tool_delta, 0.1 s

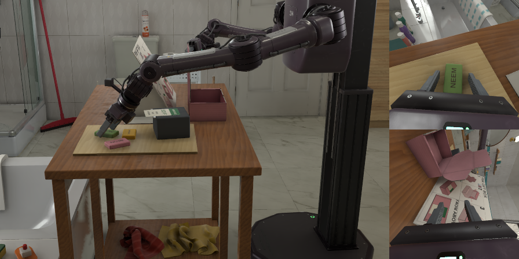R -33 401 2105, -40 29 -87, -19 -95 -24, 50. L -293 526 1562, -58 78 23, 37 0 93, 69. Base. Camera 1356, 0 32 95, 100 0 0

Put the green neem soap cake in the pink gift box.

R500500500500500500500 L500500500500500500470 B500500500
